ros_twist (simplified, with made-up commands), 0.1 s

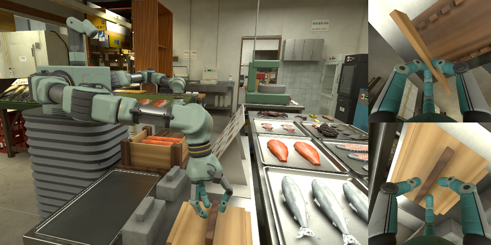R 694 -376 66, 22 -6 -97, -98 0 -22, 40, tips 0 -28 147, 24 14 147, -24 14 147. L 379 451 91, 1 0 -100, 0 -100 0, 4, tips 0 13 145, 5 -7 143, -5 -7 143. Base. Camera 743 -902 427, -23 94 -24, 97 24 1

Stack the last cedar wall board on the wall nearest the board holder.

right_twist: {linear: {x: 0.000, y: 0.000, z: 0.000}, angular: {x: 0.00, y: 0.00, z: 0.00}}
right_gripper: {position: 0.040}
right_thumb: {thumb_x: 0.000, thumb_y: 0.000, thumb_z: 0.000}
right_index: {index_x: 0.000, index_y: 0.000, index_z: 0.000}
right_middle: {middle_x: 0.000, middle_y: 0.000, middle_z: 0.000}
left_twist: {linear: {x: 0.008, y: -0.093, z: 0.074}, angular: {x: -0.02, y: 0.05, z: 0.01}}
left_gripper: {position: 0.014}
left_thumb: {thumb_x: 0.000, thumb_y: 0.000, thumb_z: 0.000}
left_index: {index_x: 0.000, index_y: 0.000, index_z: 0.000}
left_middle: {middle_x: 0.000, middle_y: 0.000, middle_z: 0.000}
cmd_vel: {linear: {x: 0.000, y: 0.000}, angular: {z: 0.00}}
